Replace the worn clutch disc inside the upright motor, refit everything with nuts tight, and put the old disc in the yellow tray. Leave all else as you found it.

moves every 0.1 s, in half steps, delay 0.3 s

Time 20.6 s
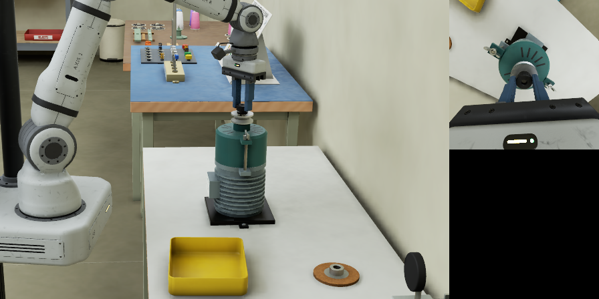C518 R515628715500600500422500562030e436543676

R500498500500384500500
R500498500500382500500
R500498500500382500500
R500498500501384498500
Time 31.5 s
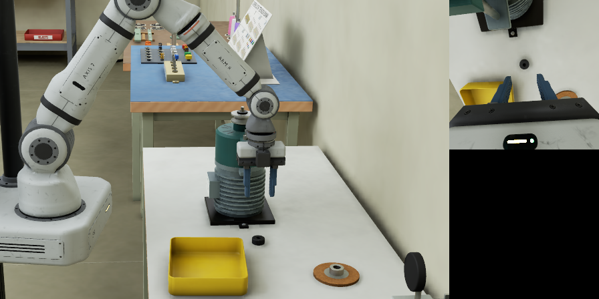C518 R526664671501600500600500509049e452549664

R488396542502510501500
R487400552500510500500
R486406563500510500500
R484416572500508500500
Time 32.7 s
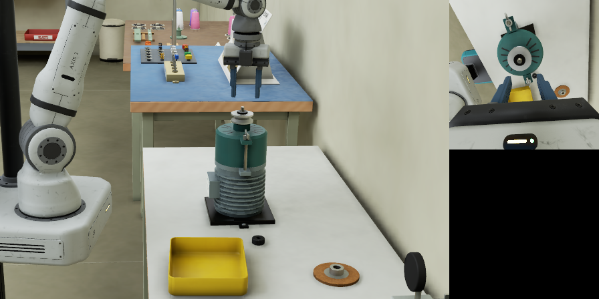C518 R516619710500600499599499490049e433542673

R500538500500504500500
R500520500500502500467
R498506499500498500500
hold
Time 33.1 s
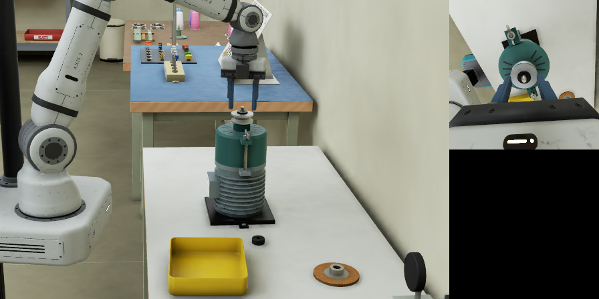C518 R516629715500600500599500488049e436543676

R501500498500498500500
hold
hold
hold
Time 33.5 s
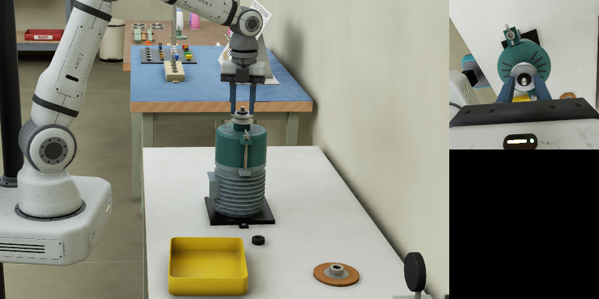C518 R515631715500600500599500488032e436543676

hold
hold
R500478500
R498454501
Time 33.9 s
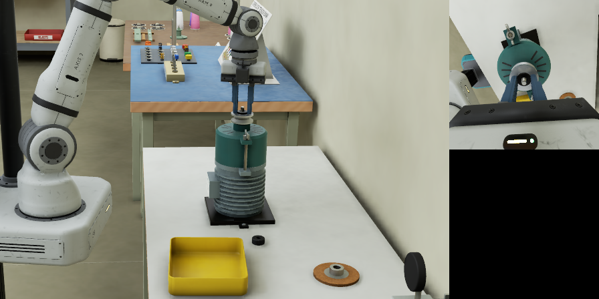C518 R516631715500600500599500489025e436543676

R486446498500504500500
R468456497500508500500
R440482493500514500500
R413508492500520500500
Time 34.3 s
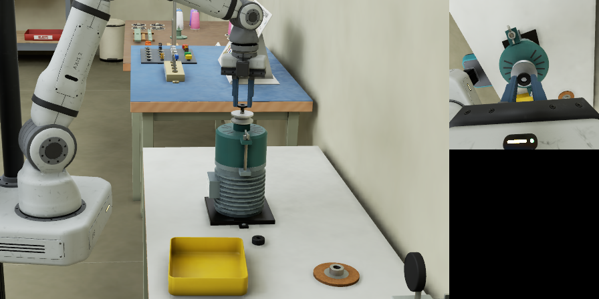C518 R515625715500600500599500488025e435543676

R403536489500526500500
R409556491500528500500
R419572492501530502500
R427582492501532502500
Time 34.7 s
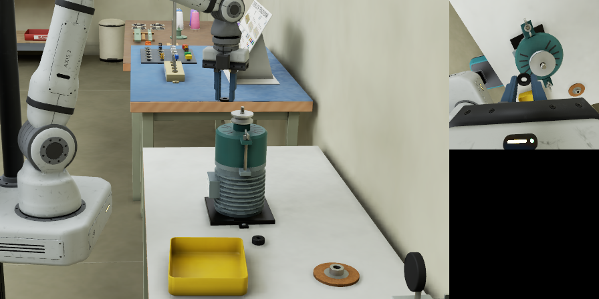C518 R501623714501600500597499477025e425539672

R438590493500534500500
R445596495500534500500
R453600497500534500500
R462604495500534500500
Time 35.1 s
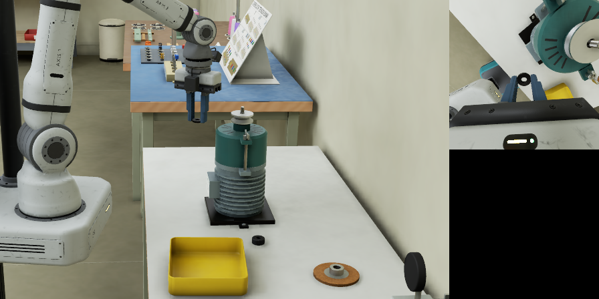C518 R484641711500600500588499453025e415537668

R470606498500534500500
R476608497502534501500
R480608498502530501500
R484608498500528500500
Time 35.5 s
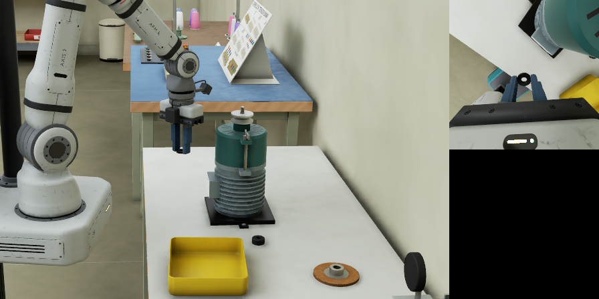C518 R476660711500600499576499435025e419538671

R490608499500526500500
R494606498500522500500
R498588499500516500500
R498564499
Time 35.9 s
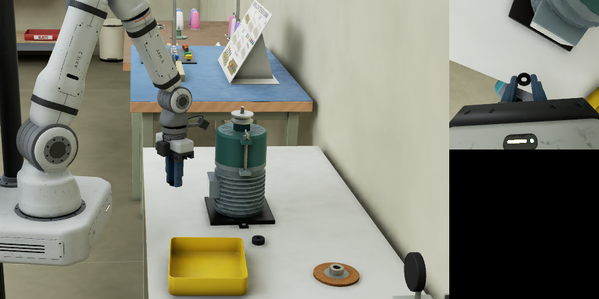C518 R472683710500600500560500420025e432543681

R498534499501502498500
R500514500501500498523
R500502500
hold
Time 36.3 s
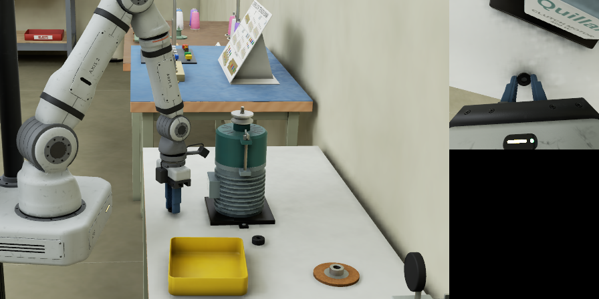C518 R471700710500600500552500415025e447552692

hold
hold
hold
hold
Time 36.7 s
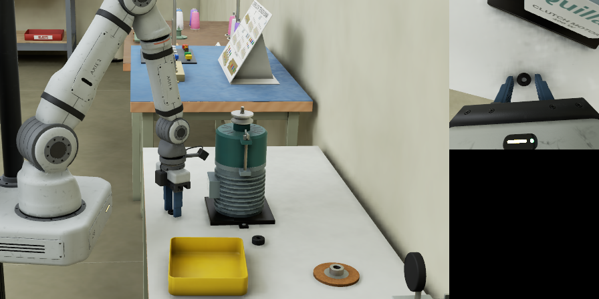C518 R471700710501600500552499415046e448553693

hold
R500476500500502500524
R502448501
R504416499500504500500
R508400500499506502500
R514390502499510502500
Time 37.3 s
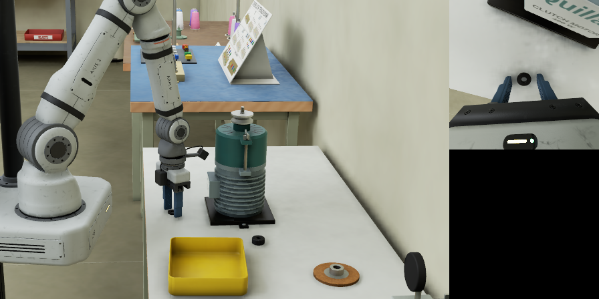C518 R472699710501600500552499414048e447552692

R522388502500510500500
R530390502500512500500
R538392505500512500500
R544396506500514500500
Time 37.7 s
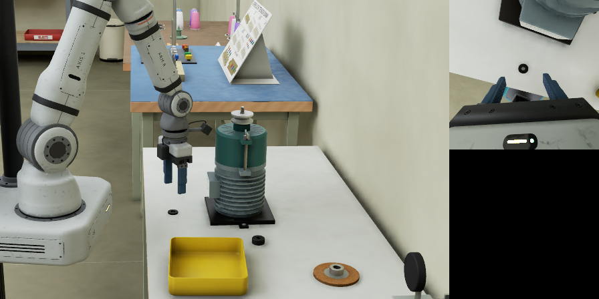C518 R473680710500600500548500412072e432543681

R550398506500514500500
R557402506500514500500
R562406507500512500500
R568410509499512502500
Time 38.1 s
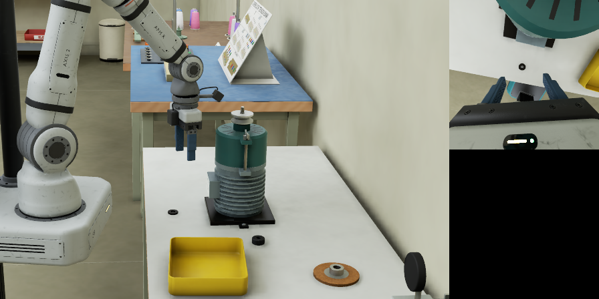C518 R480657711500600500540500408072e421538672

R574414509499512502500
R581422508500512500500
R585430508501510498500
R579450508500508500500
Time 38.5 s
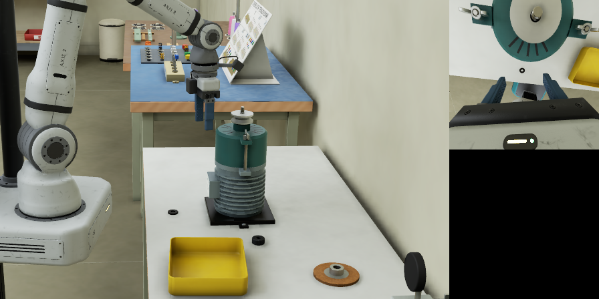C518 R493637713500600500531500405072e421538670

R569476507500506500500
R544516506
R522546504
R506562502
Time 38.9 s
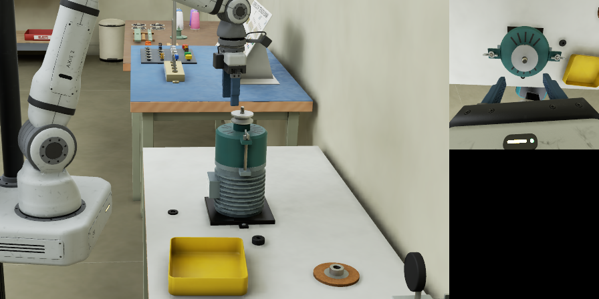C518 R511622714499600500523500403072e432541674

R502562499500502500500
R501548498500504500500
R500528500500504500474
R498512501
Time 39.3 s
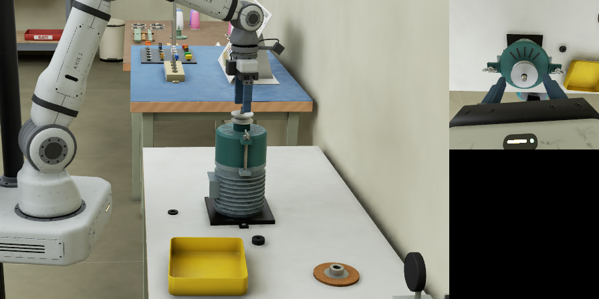C518 R516629715500600500523500403072e436543676

R498504499501498498500
R500500500
R500498500500498500500
hold
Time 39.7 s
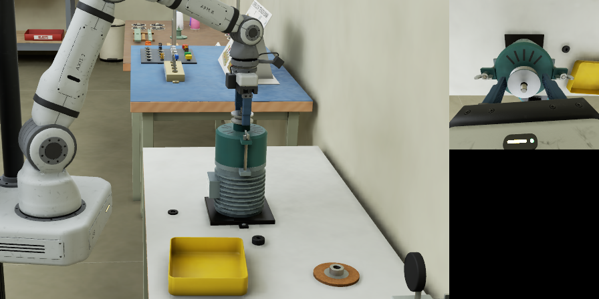C518 R516636715500600500521500402065e438544677

hold
hold
hold
R500476500
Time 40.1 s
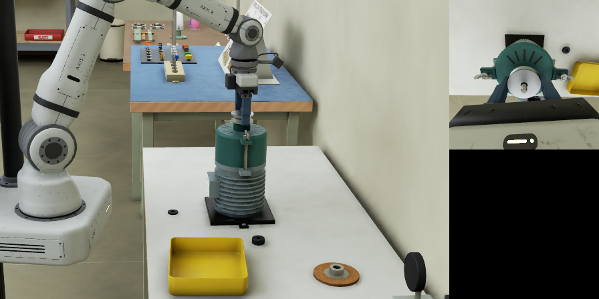C518 R516637715500600500522500402058e438544677

R500452500
R501432498
R507428496500502500500
R532440488500506500500
R560462480500510500500
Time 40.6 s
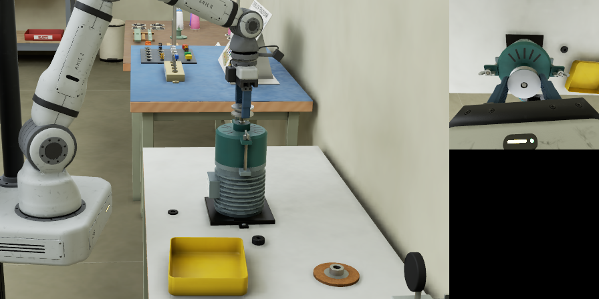C518 R516630715500600500522500402058e437543676

R585488470500516500500
R599506466500520500500
R602524464500520500500
R597536465500522500500
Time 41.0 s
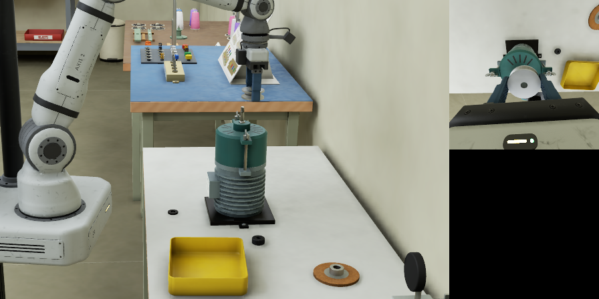C518 R524620712500600500517500401058e439544676

R590550467499524498500
R585558470499524498500
R580570473501526498500
R574578475501526498500
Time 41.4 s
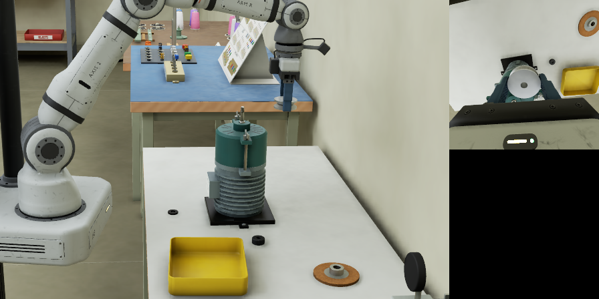C518 R547627704499600500499500400058e459555677

R563586476500526500500
R555590480500526500500
R548598485500526500500
R539600486501526498500
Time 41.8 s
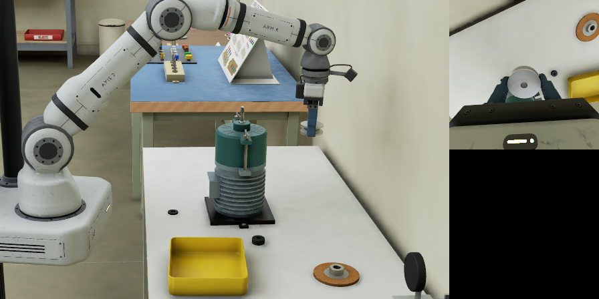C518 R561640699500600500483500401058e470564677

R532602488501526498500
R528604489501524498500
R523606492498522499500
R516606494498520499500
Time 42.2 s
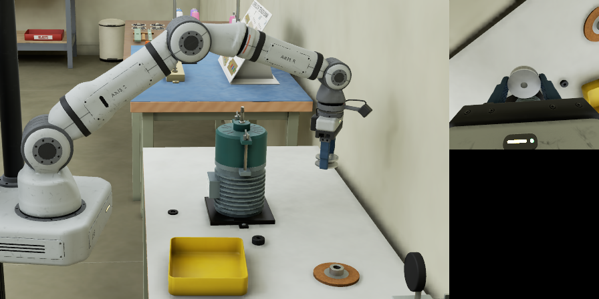C518 R570661696500600500465500406058e482577677

R509606496500518500500
R505602497501516498500
R502586499501512498500
R500562500
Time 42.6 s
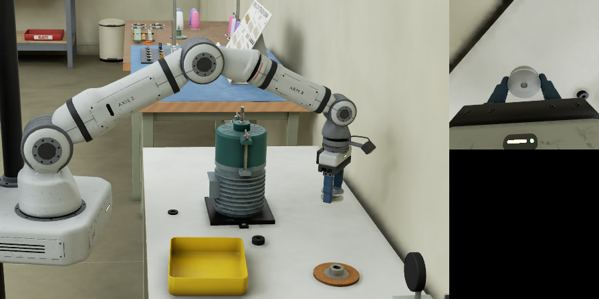C518 R575683695500600500451500413058e489589677

R500534500500502500500
R500512500500500500515
R500500500
hold
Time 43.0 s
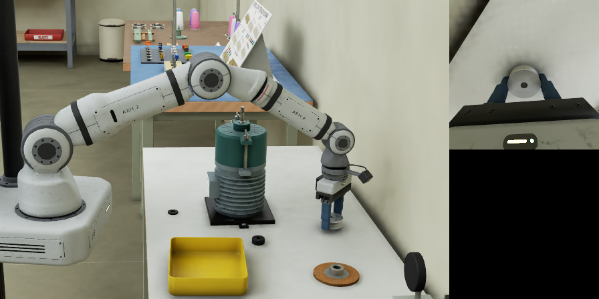C518 R575700694500600500445500417058e494598678

hold
R500500500
hold
hold
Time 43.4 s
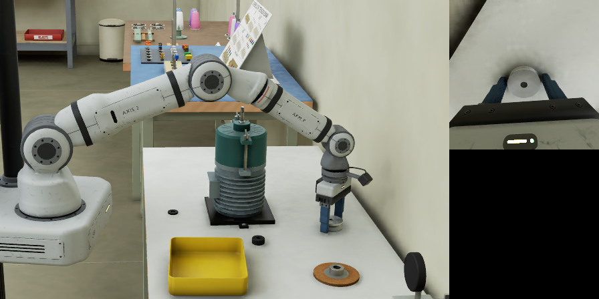C518 R575700694500600500445500417072e494599678

hold
R500474500
R500446500500502500464
R498414501500506500500
R496398501500510500500
R495388505500514500500
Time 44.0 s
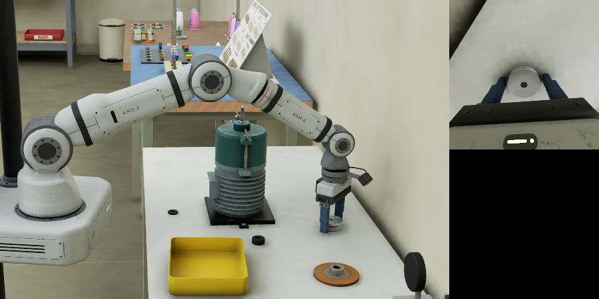C518 R575699694500600500445500417073e494599678

R490386506500518500500
R485386510499520502500
R480386513499520502500
R474390518500522500500
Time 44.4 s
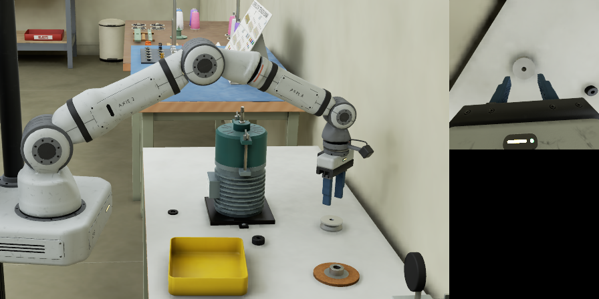C518 R575679695501600500439500420047e489588677

R469392520500524500500
R461394526502524501500
R454400531502524501500
R444408536500526500500
